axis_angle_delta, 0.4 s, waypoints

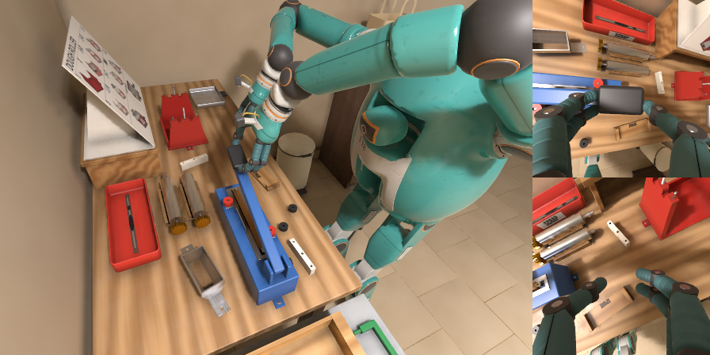R 419 -311 161, 47 -9 -88, -38 -92 -11, 40, tips 0 -29 145, 12 28 146, -12 28 146. L 499 -87 224, 37 -31 -88, -1 -95 33, 59, tips 0 37 145, 12 -39 146, -12 -39 146. Base. Camera 696 432 654, -34 -66 -67, -91 41 7

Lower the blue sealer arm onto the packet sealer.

right position: 0.0 0.0 0.0; rotation: 0.72 -0.58 0.38 0.1; gripper: 4.0; thumb: 0.0 0.0 0.0; index: 0.0 0.1 0.0; middle: 0.0 0.1 0.0
left position: 0.1 -2.1 -6.4; rotation: 1.00 -0.03 0.01 14.3; gripper: 4.4; thumb: 0.0 -2.3 -0.6; index: 0.0 1.7 -0.3; middle: 0.0 2.0 -0.4
base: 0.0 0.0 0.0
